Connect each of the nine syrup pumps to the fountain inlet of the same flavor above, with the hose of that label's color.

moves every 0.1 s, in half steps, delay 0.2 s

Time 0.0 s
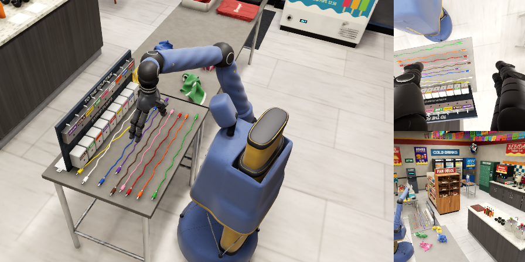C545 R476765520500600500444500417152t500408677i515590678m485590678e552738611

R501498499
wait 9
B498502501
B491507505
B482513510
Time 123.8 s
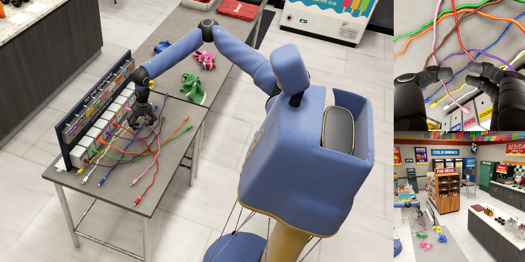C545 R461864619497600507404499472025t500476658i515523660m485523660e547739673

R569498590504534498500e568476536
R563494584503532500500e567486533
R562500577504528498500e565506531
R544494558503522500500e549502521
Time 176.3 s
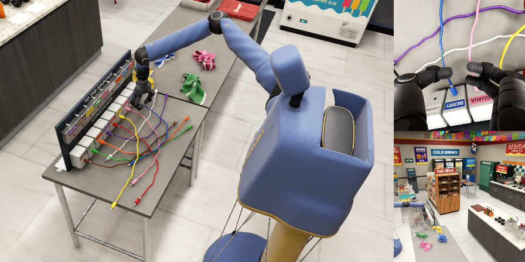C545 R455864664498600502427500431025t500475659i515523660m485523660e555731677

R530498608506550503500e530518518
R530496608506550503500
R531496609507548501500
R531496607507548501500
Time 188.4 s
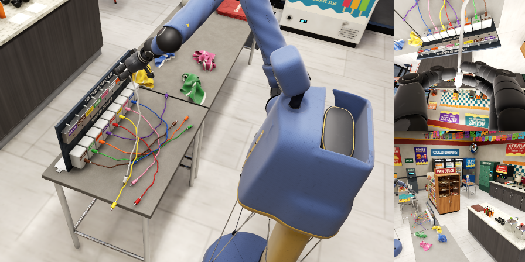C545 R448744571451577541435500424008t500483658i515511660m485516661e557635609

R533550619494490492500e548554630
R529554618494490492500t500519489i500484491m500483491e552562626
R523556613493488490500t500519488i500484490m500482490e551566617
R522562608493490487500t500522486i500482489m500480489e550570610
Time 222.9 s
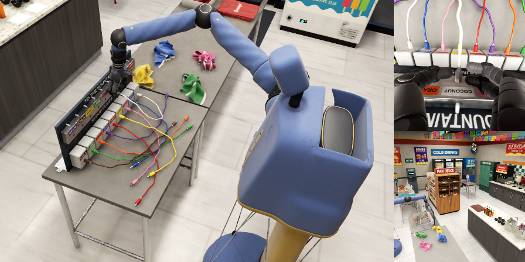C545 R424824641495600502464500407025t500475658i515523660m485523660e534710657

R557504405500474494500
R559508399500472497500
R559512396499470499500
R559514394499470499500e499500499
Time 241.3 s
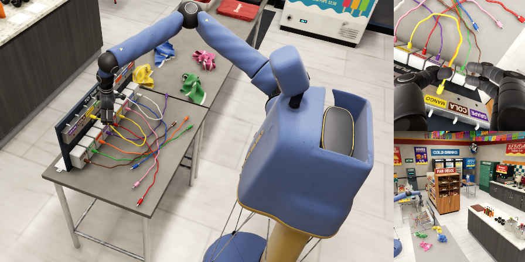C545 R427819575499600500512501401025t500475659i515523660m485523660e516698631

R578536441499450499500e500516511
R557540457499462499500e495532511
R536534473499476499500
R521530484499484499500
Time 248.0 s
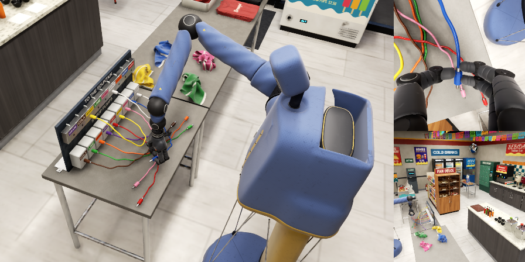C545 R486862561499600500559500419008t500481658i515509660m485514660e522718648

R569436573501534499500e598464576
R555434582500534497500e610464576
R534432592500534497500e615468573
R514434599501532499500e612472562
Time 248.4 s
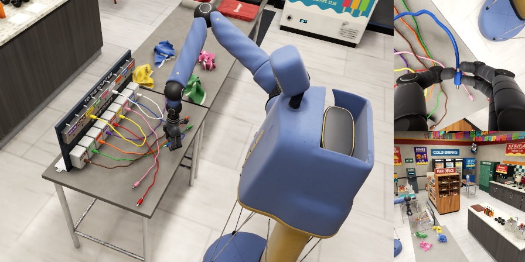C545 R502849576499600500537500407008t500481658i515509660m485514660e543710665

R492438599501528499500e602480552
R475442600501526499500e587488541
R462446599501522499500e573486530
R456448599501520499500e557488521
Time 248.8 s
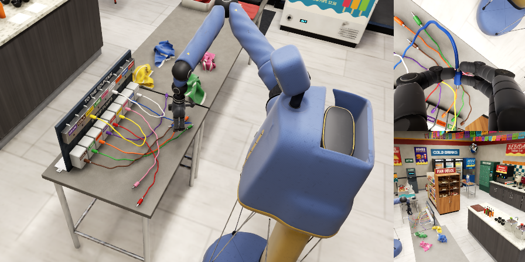C545 R503836597499600499516499401008t500481658i515509660m485514660e565705677

R452450598501520499500e546490516
R449454598503520500500e533496512
R445460596503520503500e524500509
R442466596503520503500e516498507
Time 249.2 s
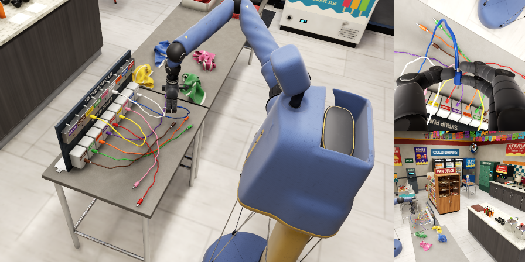C545 R493825619500600499500499400008t500481658i515509660m485514660e576703681

R438474598503520506500e507504504
R435482595504520507500e499506501
R431490594505522510500e492510500
R428498591505522510500e484514499
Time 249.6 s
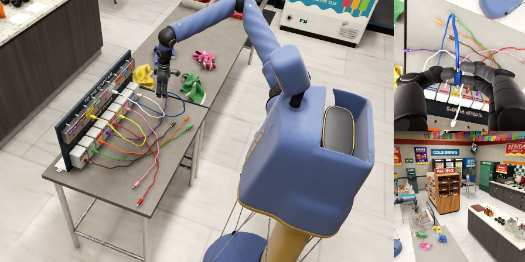C545 R480819641497600499485499401008t500481658i515509660m485514660e578703681

R425508588506520511500e477518498
R422516583506518511500e469522495
R419528572506516511500e453526489
R415542558506512508500e440536485
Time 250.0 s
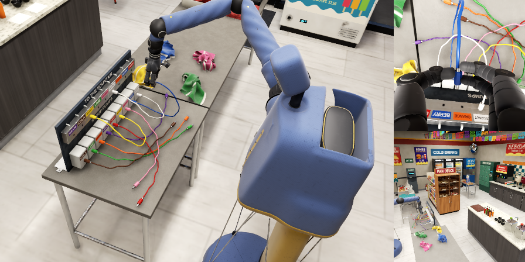C545 R464820661491600502470499405008t500481658i515509660m485514660e573705680

R419548542e433558486
R430546527e439560486
R448532517e451540484
R462512511e463520484
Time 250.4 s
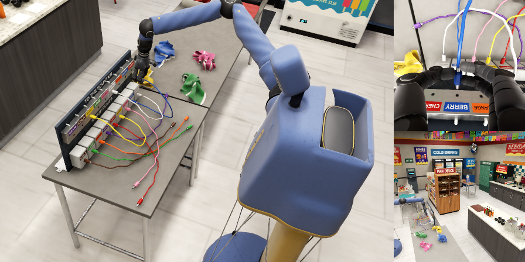C545 R446830673488599504463500407008t500481658i515509660m485514660e560714677

R479500502e479510491
hold
hold
hold
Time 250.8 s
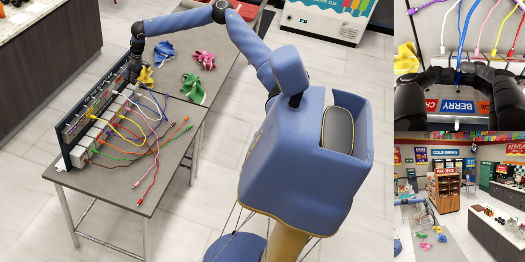C545 R439833676488599505463500407008t500481658i515509660m485514660e555716675

hold
hold
R494494497500498500500
R489494500
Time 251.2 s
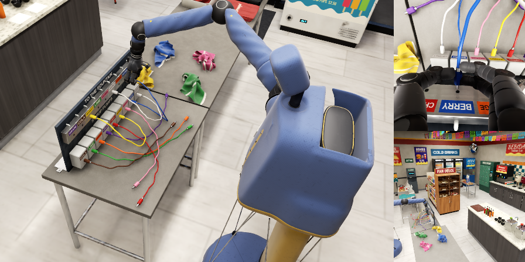C545 R439833676487599505464500407008t500481658i515509660m485514660e555716675

R489494500
R492496500
R494496500
R496496499
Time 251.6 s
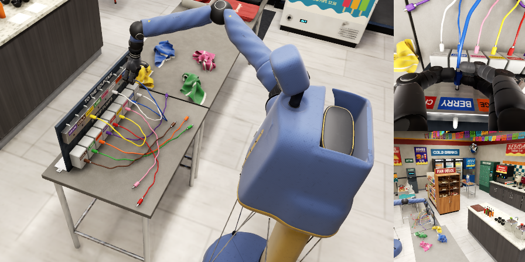C545 R436833676487599505464500407008t500481658i515509660m485514660e553716674

hold
hold
hold
R494496500
R489496503
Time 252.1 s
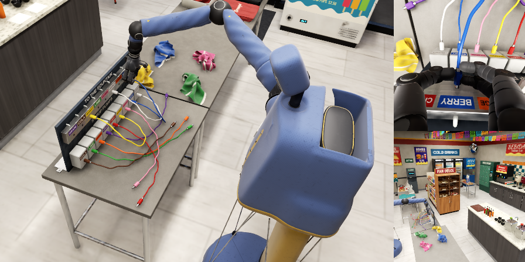C545 R436833677487599505464500407008t500481658i515509660m485513660e552716673

R486496503500500503500
R483496503
R486498503501500501500
R482496505
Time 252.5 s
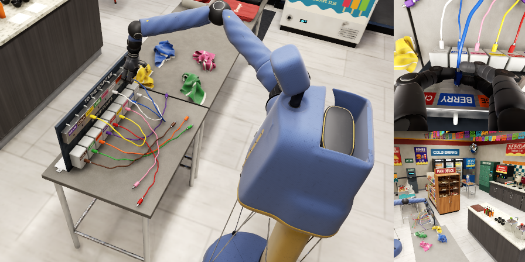C545 R434833677486599505464500407008t500481658i515509660m485514660e551717673

R478496506501500501500
R475498506500500503500
R482498505
hold
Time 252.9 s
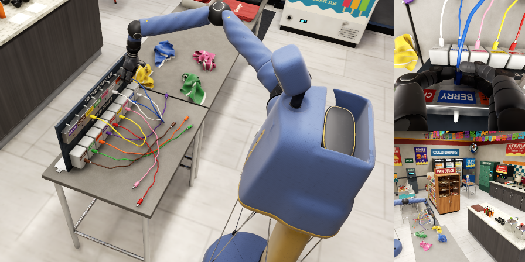C545 R432833678485599506464500407008t500481657i515509659m485514660e550718672

hold
R492500500t500523486i500482489m500481489
R501500496t500512494i500494495m500492495
R503500497t500500499i500508499m500504499
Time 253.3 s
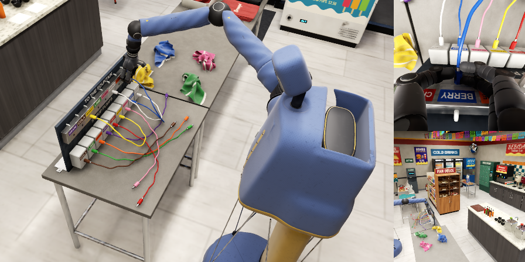C545 R432832678484599506464500407008t500481657i515509659m485514660e550718672

Rt500495501i500513500m500509500
R500498494t500494502i500513502m500509501
Rt500495502i500508502m500508501
Rt500497501i500502501m500506501
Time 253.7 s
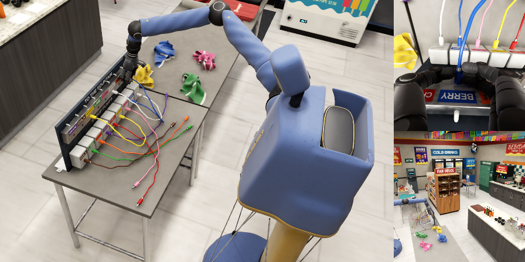C545 R432833678484599505464499407018t500478658i515518659m485519659e551718673

Rt500499500
Rt500501500m500501501
Rm500498500
R504498498m500497500
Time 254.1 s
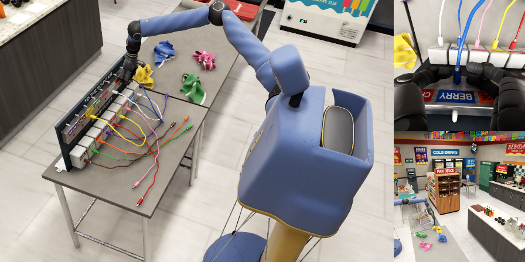C545 R432833678484599505464499407027t500474659i515523660m485526660e551717673

hold
R504496498
hold
hold
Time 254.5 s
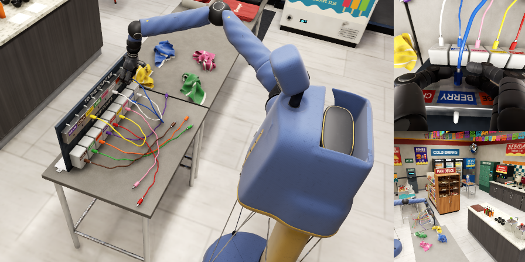C545 R432833678484599505464499407025t500476659i515523660m485523660e552718673

hold
R508476494498500493500e485488486
R520456491495500487500e474476478
R532438486492506482500
R548436484492514479500
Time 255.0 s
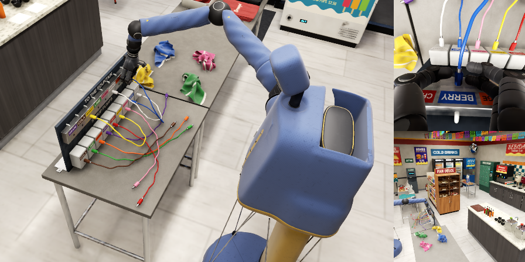C545 R434830678487599504464500407024t500476659i515523660m485523660e551714671

R572452482494532486500
R593472483497552492500
R609486487498564496500e578494540
R614488484497570497500e587484539
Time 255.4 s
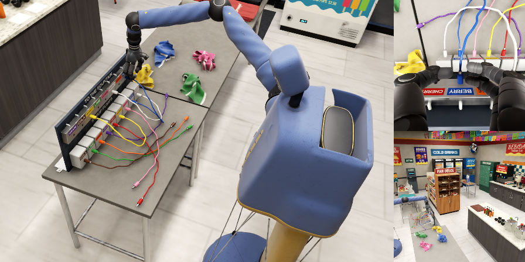C545 R446820675498600501449500414024t500476659i515523660m485523660e558710675

R615490480499570499500e596496541
R613494480499570499500e595518543
R613502483499572499500e593514536
R608510484499572499500e591506528
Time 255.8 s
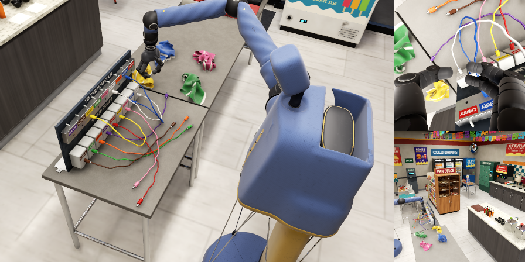C545 R470818672499600501413500450024t500476659i515523660m485523660e579709684

R607522483499572499500e587520527
R601538483499570499500e582550530
R587562486499566499500
R573582489499560499500
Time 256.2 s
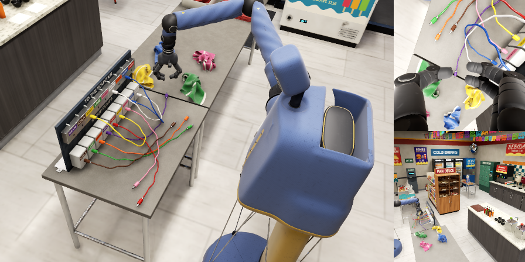C545 R493822669499600501400499501024t500476659i515523660m485523660e599714691

R551598490501544499500
R531608491503530497500e500544508
R514614494504518498500e476538502
R504614496504512498500e465536500
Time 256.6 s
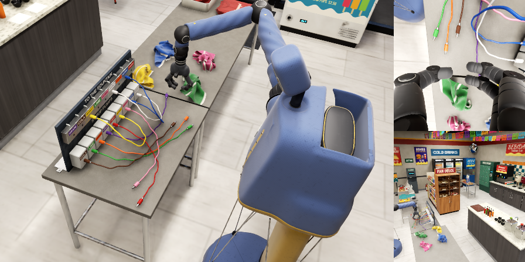C545 R507841667500600501408500539024t500476659i515523660m485523660e605725694

R501612496504508498500e460538498
R498602493506506500500e460546498
R494580478e462554497
R486554457503502500500e460546495
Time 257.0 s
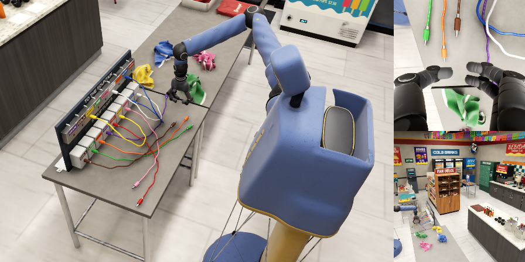C545 R508866667503600504412501548024t500476659i515523660m485523660e596733693

R480526443e456528491
R475506433e453510489
R474498429e452502487
R474496429e450502486
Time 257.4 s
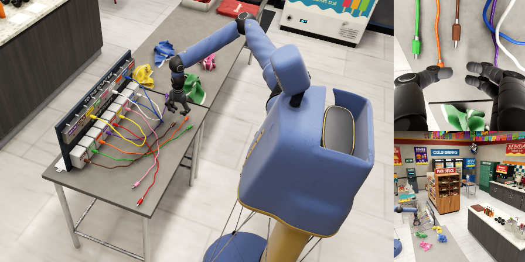C545 R504877658504600506413500549024t500476659i515523660m485523660e586739691

R479498441e456504486
R485498455
R494496475
hold
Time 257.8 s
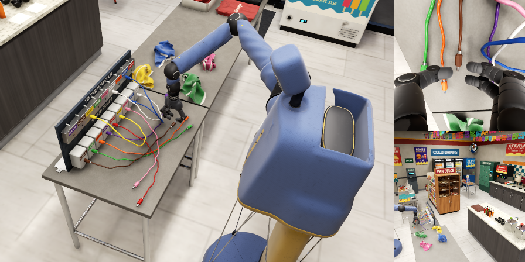C545 R499878645504600506413500549024t500476659i515523660m485523660e576739688

hold
hold
hold
hold
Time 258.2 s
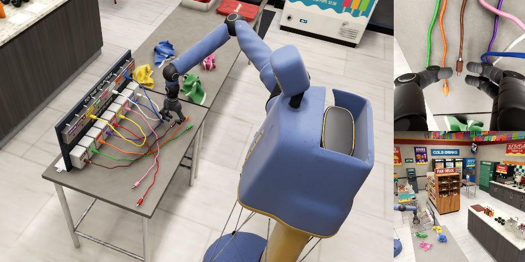C545 R499877643504600506413500549024t500476659i515523660m485523660e575739688

R498496496
R497496497
hold
hold
hold
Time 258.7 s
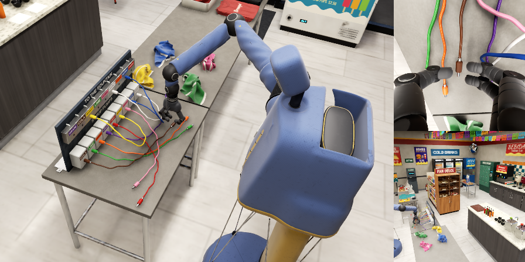C545 R498877643504600506413500549024t500476659i515523660m485523660e575739688

R503516494
R503534491501502501500
R501542493e493538499
R501540496e503548503
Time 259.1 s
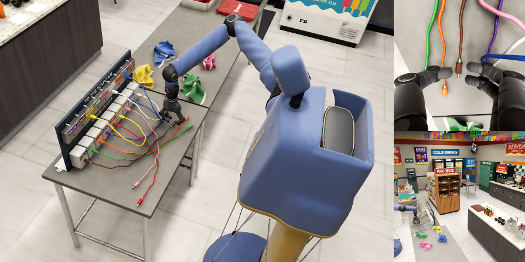C545 R498881642504600506413500550024t500476659i515523660m485523660e574741687

R501532499
R501520499
R501506496
R501502496
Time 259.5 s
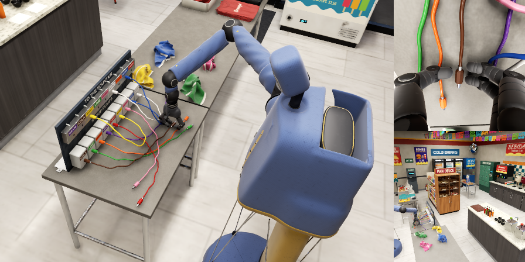C545 R498888642503600506413500550024t500476659i515522660m485523660e573748687

Ri500501501
hold
Rt500504500i500497501m500495500
Rt500505500i500496501
Ri500496501m500495500
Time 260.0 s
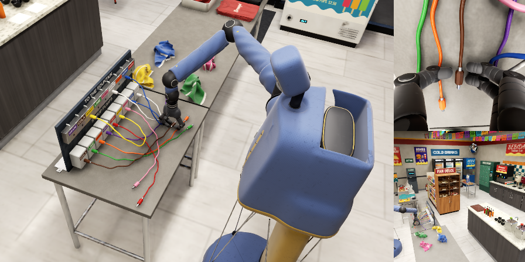C545 R498889642503600506413500550024t500476659i515522659m485523660e574748687

Rt500504500i500496501m500495500
R501500496500500500500t500504500i500496501m500495500
Rt500499500i500496501m500500499
Ri500495500
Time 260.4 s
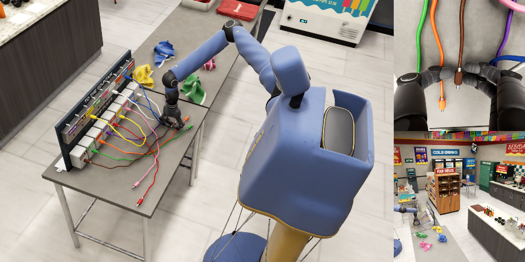C545 R498889642503600506413500550015t500480659i515517660m485517661e573748687

R501502499i500495500
Rt500501500i500500501m500499500
Rt500511495i500495497m500492497
Rt500520489i500488492m500484492
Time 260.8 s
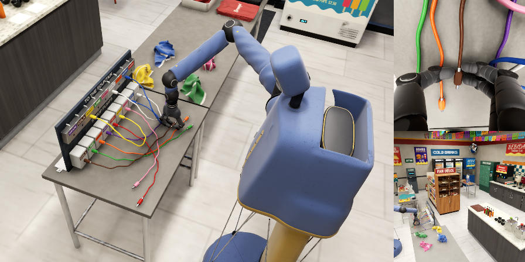C545 R498889642503600506413500550013t500479659i515512659m485517660e574748687

Rt500525483i500481488m500479488
Rt500524484i500481489
Rt500523485
hold
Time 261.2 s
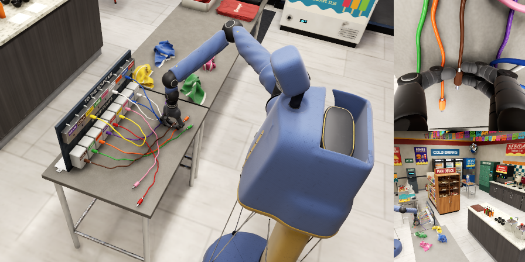C545 R498889642503600506413500550008t500483657i515512658m485515659e574748687

Rt500523485
hold
R503494497
R507476501
R511458505
R516450509499500501500
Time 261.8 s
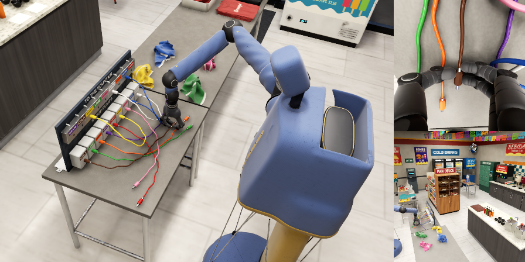C545 R499888642504600506413500550008t500483657i515512659m485515659e575748688

R521456509496500502500
R524464506494500503500
R527472501493500504500
R532474486494500503500
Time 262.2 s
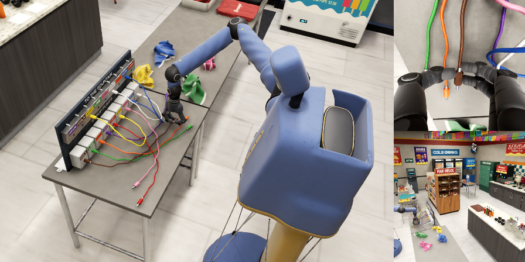C545 R502879644502600504413500550008t500483657i515512659m485515659e584744691

R535474472496500502500e531490508
R527480468
R520486467
R521482451500496500500
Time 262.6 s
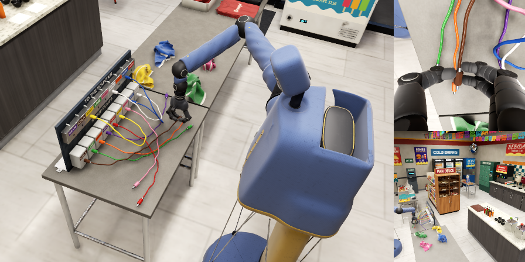C545 R509874641500600500413500550008t500483657i515512659m485515659e591742693

R525470430500488500500
R524458407500476500500
R518450393499466499500e453478486
R507444388500460497500e431470479
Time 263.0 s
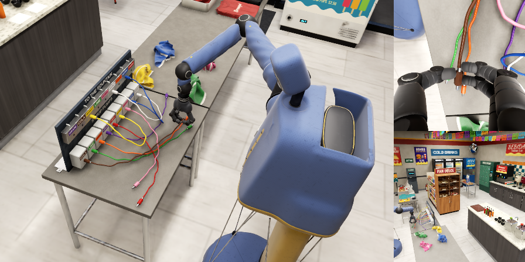C545 R514870629499600500410499544008t500483657i515512659m485515659e588741692

R500442387500454497500e420470471
R490440389499452499500e413460464
R483438390499450499500
R469434396499450499500
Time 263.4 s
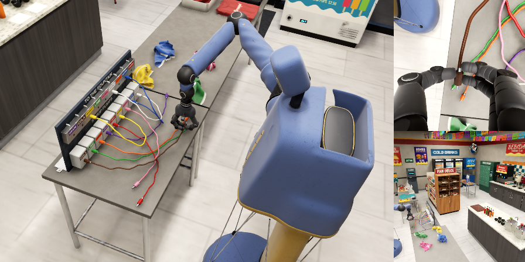C545 R515858606500600500401500514008t500483657i515512659m485515659e571734685

R455436405500450500500
R437432416500452500500e416450443
R424432429500454497500e425448443
R411434443499458499500e439456448
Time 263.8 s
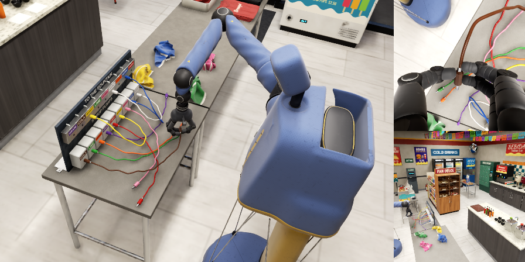C545 R507844584499600500403499477008t500483657i515512659m485515659e550723673

R402438455500462500500e448460453
R399442465500466500500e450462450
R396444470500466500500e455466452
R393450476500468503500e457458446
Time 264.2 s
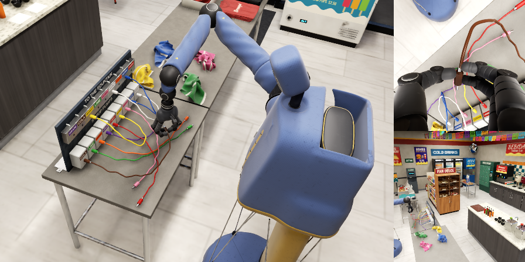C545 R487831573501600500414501448008t500483657i515512659m485515659e536713660

R393460479500468503500e460422429
R388466482502466504500e459412418
R384470484503466506500e457446423
R381482486503464506500e451484432
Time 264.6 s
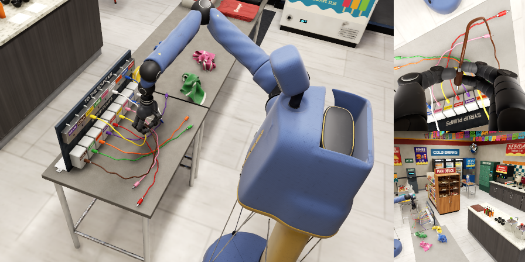C545 R463822568500600500430500429008t500483657i515512659m485515659e526698644

R379492491504464507500e450496434
R380504494503466508500
R380512496505466510500e449532446
R386528505505472510500e449546452
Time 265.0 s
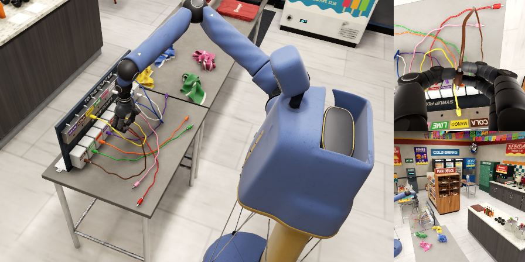C545 R437819566497600502451500413008t500483657i515512659m485515659e516695629

R391542513503480508500e452546452
R407550520502490504500
R426550523502496504500
R444536521
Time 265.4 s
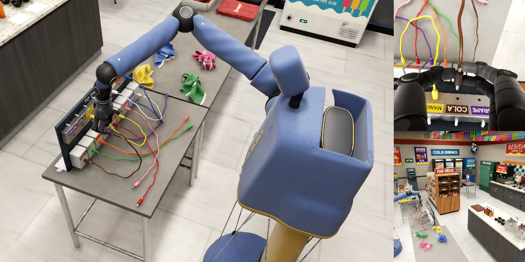C545 R412826567493600503468500405008t500483657i515512659m485515659e505704618

R461518518
R480506509
hold
hold
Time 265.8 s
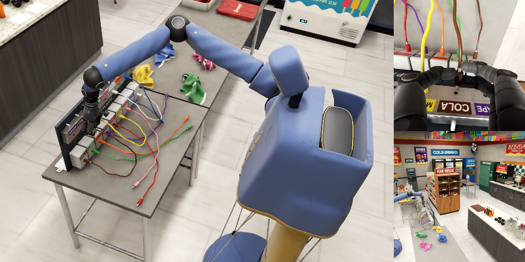C545 R400832572492600503469500405008t500483657i515512659m485515659e502709614

hold
hold
hold
R503498497
